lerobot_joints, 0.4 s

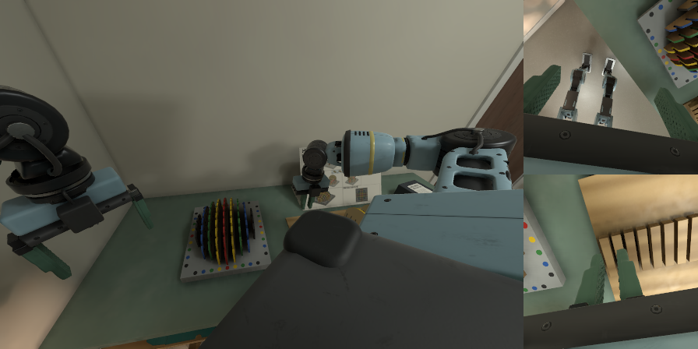R joints 73 101 -70 117 90 -76 56, 300 -523 171, 0 0 -100, -63 -78 0, 16. L joints 115 6 -78 86 -81 104 -98, 431 -31 358, 0 0 -100, 0 -100 0, 110. Torso joints 483. Base. Head -49 34. Camera 116 -66 624, 54 -62 -56, -75 -66 0
{"right_j1.pos": 72.6, "right_j2.pos": 101.2, "right_j3.pos": -70.2, "right_j4.pos": 117.4, "right_j5.pos": 89.7, "right_j6.pos": -76.0, "right_j7.pos": 56.3, "right_grip.pos": 15, "left_j1.pos": 115.4, "left_j2.pos": 6.3, "left_j3.pos": -77.6, "left_j4.pos": 86.1, "left_j5.pos": -81.0, "left_j6.pos": 103.8, "left_j7.pos": -98.0, "left_grip.pos": 100, "t1.pos": 483.1, "forward.pos": 0.0, "left.pos": 0.0, "turn_left.pos": 0.0, "pan.pos": -48.7, "tilt.pos": 34.4}

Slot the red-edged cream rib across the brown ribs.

{"right_j1.pos": 70.9, "right_j2.pos": 115.9, "right_j3.pos": -77.4, "right_j4.pos": 116.6, "right_j5.pos": 95.1, "right_j6.pos": -66.7, "right_j7.pos": 40.3, "right_grip.pos": 15, "left_j1.pos": 115.4, "left_j2.pos": 6.3, "left_j3.pos": -77.6, "left_j4.pos": 86.1, "left_j5.pos": -81.0, "left_j6.pos": 103.9, "left_j7.pos": -98.0, "left_grip.pos": 100, "t1.pos": 483.1, "forward.pos": -0.2, "left.pos": 0.0, "turn_left.pos": 0.0, "pan.pos": -48.7, "tilt.pos": 34.4}
